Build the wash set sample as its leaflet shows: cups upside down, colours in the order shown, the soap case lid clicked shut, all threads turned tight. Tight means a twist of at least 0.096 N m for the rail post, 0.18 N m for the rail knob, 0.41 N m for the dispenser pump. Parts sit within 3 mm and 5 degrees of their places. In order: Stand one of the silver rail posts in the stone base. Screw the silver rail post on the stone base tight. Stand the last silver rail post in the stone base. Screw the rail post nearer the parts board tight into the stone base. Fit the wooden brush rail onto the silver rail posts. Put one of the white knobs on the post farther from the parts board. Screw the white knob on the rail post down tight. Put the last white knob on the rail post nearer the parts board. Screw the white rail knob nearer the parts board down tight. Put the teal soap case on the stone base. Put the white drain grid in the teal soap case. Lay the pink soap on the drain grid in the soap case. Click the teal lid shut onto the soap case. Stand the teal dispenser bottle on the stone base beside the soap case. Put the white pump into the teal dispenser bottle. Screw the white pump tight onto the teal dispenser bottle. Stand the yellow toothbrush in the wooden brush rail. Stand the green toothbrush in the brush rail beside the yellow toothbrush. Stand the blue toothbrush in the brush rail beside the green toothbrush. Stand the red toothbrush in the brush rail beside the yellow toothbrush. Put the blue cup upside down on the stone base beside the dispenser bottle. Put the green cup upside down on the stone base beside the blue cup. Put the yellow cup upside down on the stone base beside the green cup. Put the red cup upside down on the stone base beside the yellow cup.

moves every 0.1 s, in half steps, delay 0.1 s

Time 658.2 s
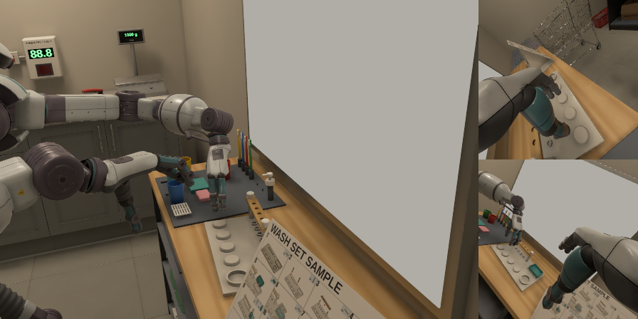C521 R450606463535588532566453559119t521486652i530630654m506630655e325582361 L470662571500600500490500599079t521492653i534393655m510392654e386605668

L500502500
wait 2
Li499498500m499501500
Lt500505501i497493501m498514497
Lt500513500i493485500m498541476
Lt500518499i492483498m499548453
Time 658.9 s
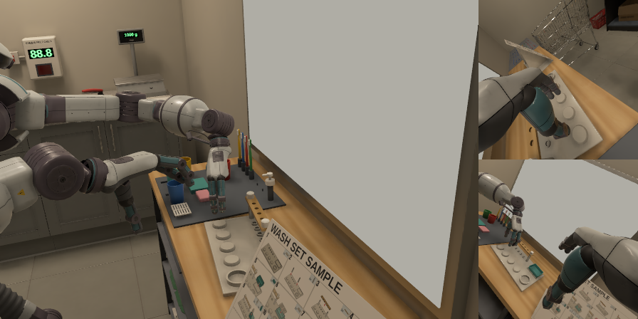C521 R450606463535588532566453559119t521486652i530630654m506630655e325582361 L469663571499600500491500600080t521493654i533390655m508396654e386605668

Lt500516498i492487497m500534451
Li494493498m501513469
Li497497499
Lm501501493
Lm500500494
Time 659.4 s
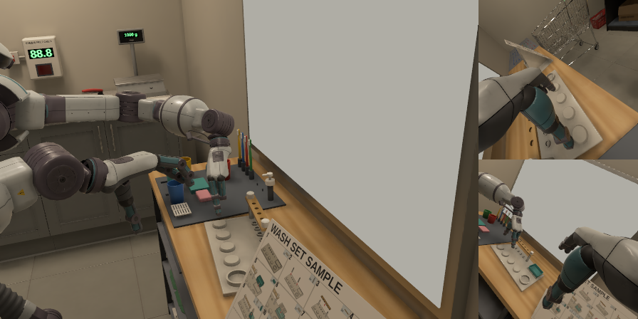C521 R450606463535588532566453559119t521486652i530630654m506630655e325582361 L469663571499600500491500600085t521513652i522370653m508446598e386605668

L497502505500504500500t500493502i500502501
L490504510500510500500t500489501i499504501m500500499
L483508518500518500500t500487501i500508501
L475514525500526500500t500489500i500510501
L470516531500532500500t500490500i500510500
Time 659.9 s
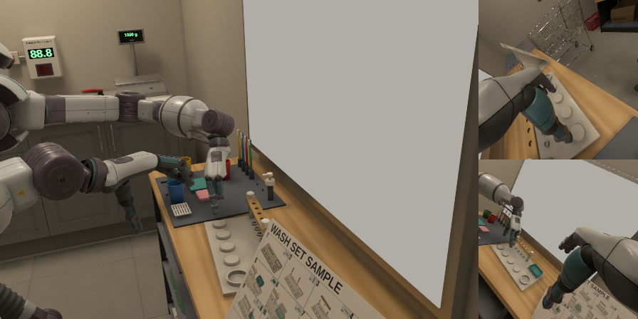C521 R450606463535588532566453559119t521486652i530630654m506630655e325582361 L467664573499600500498500600071t521503654i521377655m508446593e385606668

L468516535500536500500t500490500i500509500
L467516537500538500500t500491499i500510500e494502506
L465520536501538503500t501490493i500510497
L465518536501538503500t502490488i501511491
L465518536502538501500t500497495i500505494
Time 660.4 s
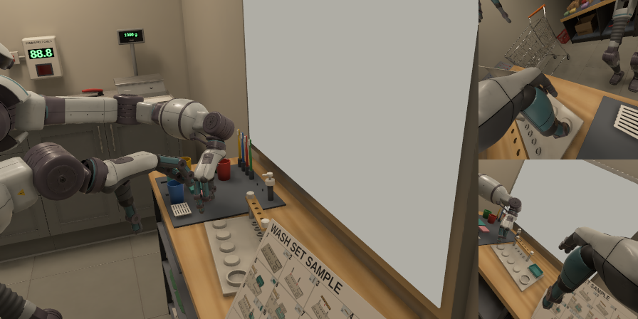C521 R450606463535588532566453559119t521486652i530630654m506630655e325582361 L458669582500600500531500595046t522487652i522395654m508446593e382609671

L465518536502538501500t499501499i501503492
L465518536502538501500t500499496i500501496
L467516537501538503500t501495492i501501494e495496504
L467516537501538503500t500498496i500501498e495494504
L465516536502538501500e495496504
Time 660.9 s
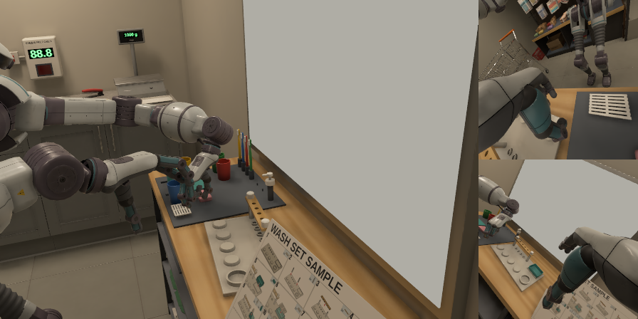C521 R450606463535588532566453559119t521486652i530630654m506630655e325582361 L449673592500600499562500578036t523480641i523403643m508446593e380610673

L465520536502538501500
L465518536502538501500t500501500
L464518538502538501500
L468516535502536501500
L471514530502532501500
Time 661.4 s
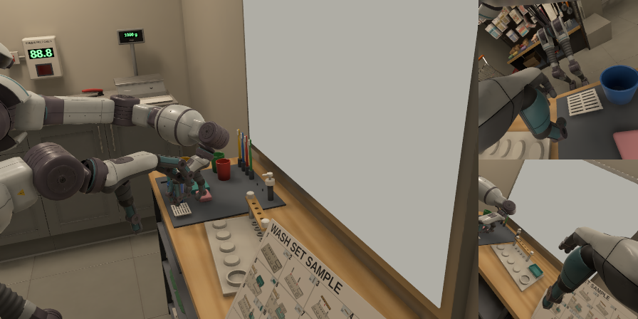C521 R450606463535588532566453559119t521486652i530630654m506630655e325582361 L439678602500600499586500551036t522481641i523403642m508446593e377610675

L478512524504526502500
L483510518502520501500e497492505
L490506510502512501500
hold
hold
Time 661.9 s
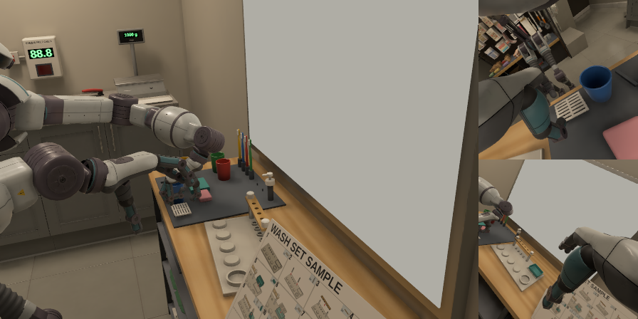C521 R450606463535588532566453559119t521486652i530630654m506630655e325582361 L434681608500600499595500531036t523481640i523403642m508446593e375610677

hold
hold
hold
L495506509
L491516518
L488524523501498498500
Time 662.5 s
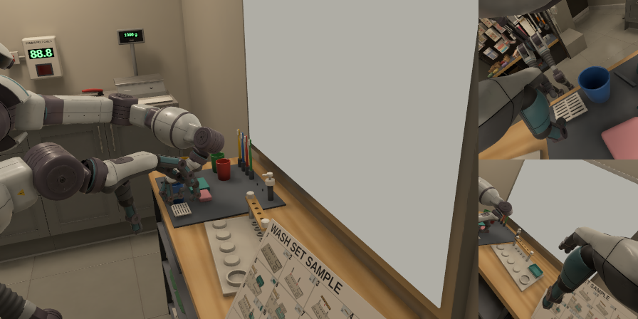C521 R450606463535588532566453559119t521486652i530630654m506630655e325582361 L433682609500600500595500531036t523481640i523403642m508446593e375610677

L488526523
L491524518
L496520512
hold
L500504500
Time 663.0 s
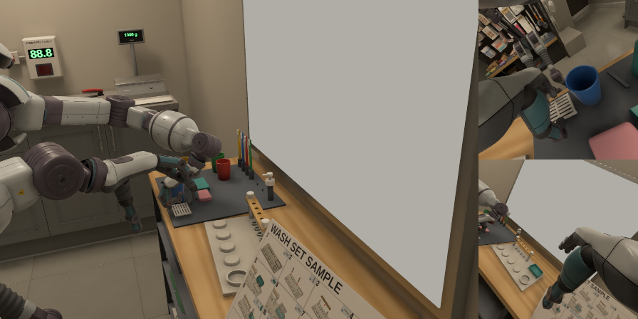C521 R450606463535588532566453559119t521486652i530630654m506630655e325582361 L431688614500600500595500532036t523481640i523403642m508446593e371612679

hold
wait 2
L500502500
L500506500
L500508500499500502500
L501506498
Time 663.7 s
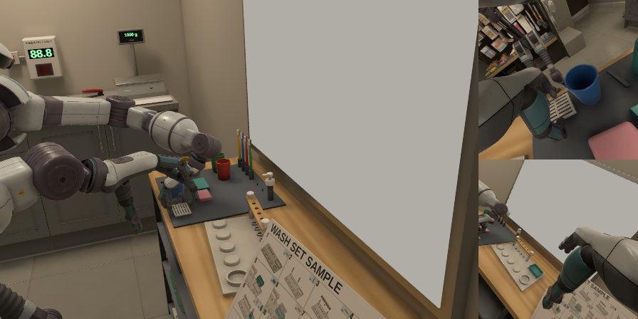C521 R450606463535588532566453559119t521486652i530630654m506630655e325582361 L431689614500600500595500532036t523481640i523403642m508446593e371612679

hold
hold
hold
Lt501496494i501503494
Lt502495493i502505493
Lt501495494i501504494
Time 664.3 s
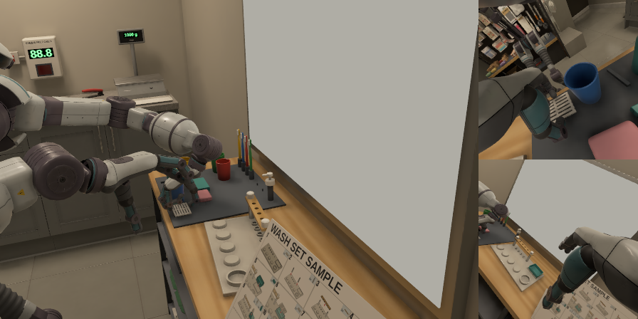C521 R450606463535588532566453559119t521486652i530630654m506630655e325582361 L431689614500600500595500532032t523478637i524406639m508446593e371613679

Lt501496498i501504498
Li500504500
Li500505500
Lt500498500i501505500
Lt500497500i501505500
